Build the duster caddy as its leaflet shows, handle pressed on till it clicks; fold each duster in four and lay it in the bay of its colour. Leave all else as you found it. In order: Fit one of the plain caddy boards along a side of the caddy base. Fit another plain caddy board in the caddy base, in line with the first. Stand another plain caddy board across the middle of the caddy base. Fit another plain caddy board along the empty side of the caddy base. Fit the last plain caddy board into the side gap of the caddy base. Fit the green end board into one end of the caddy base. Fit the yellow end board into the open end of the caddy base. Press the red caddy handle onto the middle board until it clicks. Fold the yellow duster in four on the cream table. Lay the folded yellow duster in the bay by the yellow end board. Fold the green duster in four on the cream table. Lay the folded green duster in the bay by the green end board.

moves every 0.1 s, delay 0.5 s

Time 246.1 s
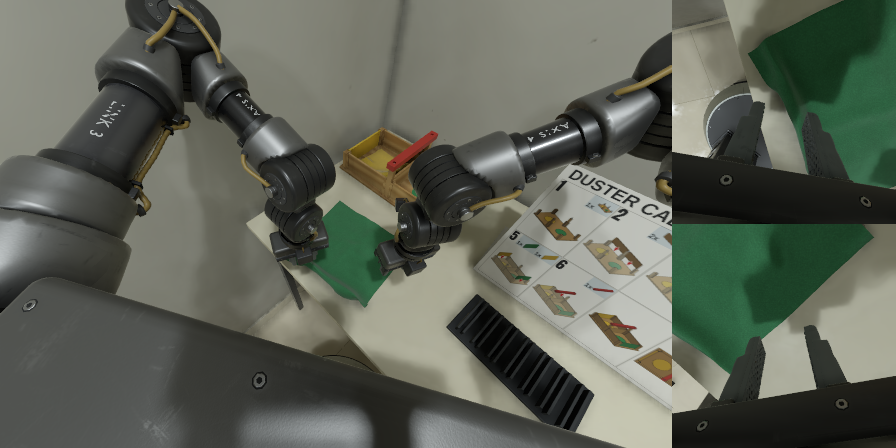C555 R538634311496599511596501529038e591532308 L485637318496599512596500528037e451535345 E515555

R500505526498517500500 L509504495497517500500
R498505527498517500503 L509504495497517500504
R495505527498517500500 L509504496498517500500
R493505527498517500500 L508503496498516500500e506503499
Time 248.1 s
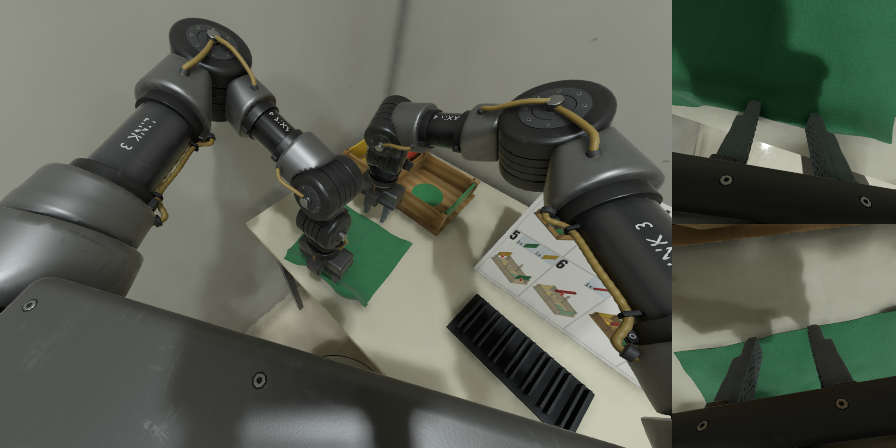C555 R532643355500600499577500437044e569548313 L498643311499600501579501439044e459543345 E515555

hold
hold
hold
R506500495500504501500 L500500503499505500500
R513500491500509501500 L499500507499510501500
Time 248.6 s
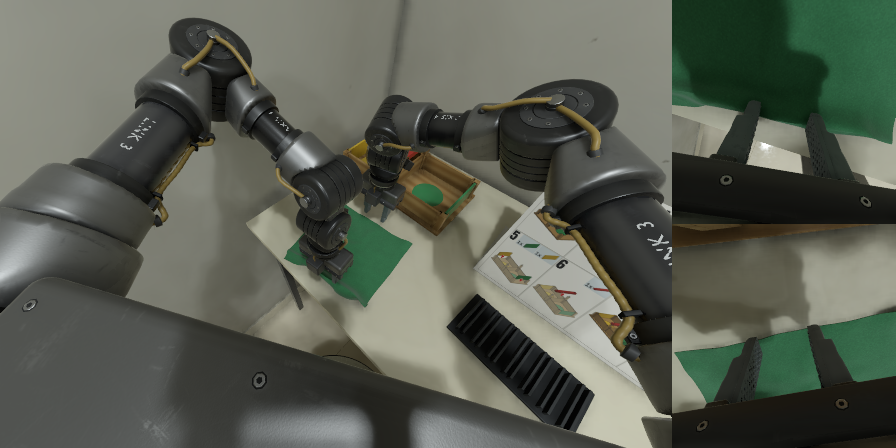C555 R532642355500600499578500437044e569548313 L498643311500600501579501439044e459543345 E515555

R518500488500514500500 L498500510499513501500
R519499486499516501500 L498499512499516502500
R518499485499517501500 L497499513498517502500
R517500484499517501500 L497499514498517502500
R514500484499517501500e525501495 L497500513499517502500
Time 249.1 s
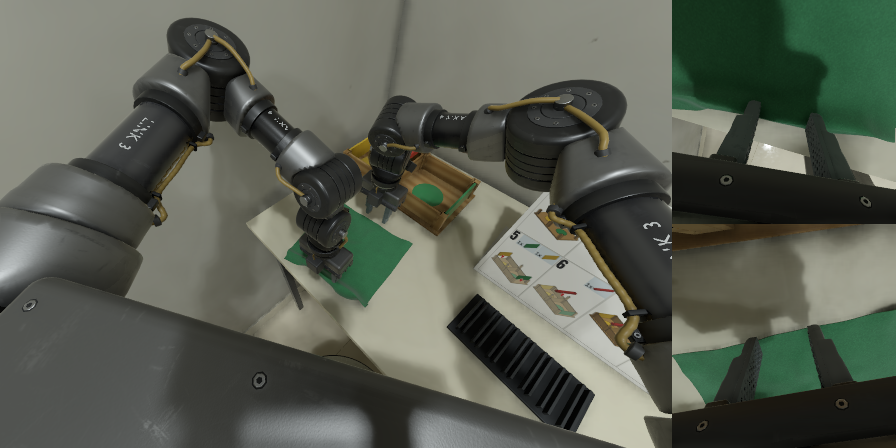C555 R535642353499600499573500432044e574548312 L498643312499600500574501433044e458543345 E515555

R512500484499517501500e523501495 L497500513499517502500
R510500484499517501500e521503495 L497500513499517502500
R509500484499517501500e520503495 L497499512499517502500
R507499485499517501500e518503496 L497499514500517502500
